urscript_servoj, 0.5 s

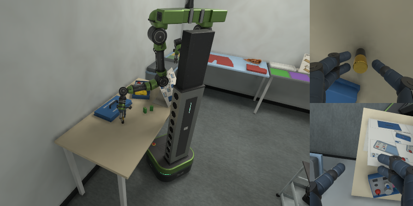R joints 0 0 134 -25 -100 -151, 443 -264 340, 0 0 -100, -76 65 0, 57, tips 0 -37 145, 12 36 146, -12 36 147. L joints 80 -16 100 -39 -70 -105, 70 527 60, 0 0 -100, -82 57 0, 36, tips 0 27 145, 12 -26 147, -12 -26 146. Torso joints 786. Base. Camera -1053 897 1014, 71 -43 -56, -49 -87 6
servoj([-0.0081, -0.0078, 2.3469, -0.4414, -1.7534, -2.6423]) # right
rq_move(141) # right
set_thumb([0.000, -0.037, 0.145]) # right
set_index([0.012, 0.036, 0.146]) # right
set_middle([-0.012, 0.036, 0.147]) # right
servoj([1.3914, -0.2750, 1.7392, -0.6756, -1.2236, -1.8373]) # left
rq_move(182) # left
set_thumb([0.000, 0.027, 0.145]) # left
set_index([0.012, -0.026, 0.147]) # left
set_middle([-0.012, -0.026, 0.146]) # left
set_torso([0.786])
set_base([0.000, 0.000, 0.0000])

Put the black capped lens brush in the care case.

rq_move(139) # right
set_thumb([0.000, -0.038, 0.145]) # right
servoj([1.3909, -0.2757, 1.7388, -0.6760, -1.2225, -1.8359]) # left
rq_move(211) # left
set_thumb([0.000, 0.019, 0.145]) # left
set_index([0.012, -0.016, 0.146]) # left
set_middle([-0.012, -0.020, 0.146]) # left
set_base([0.000, 0.000, -0.0003])
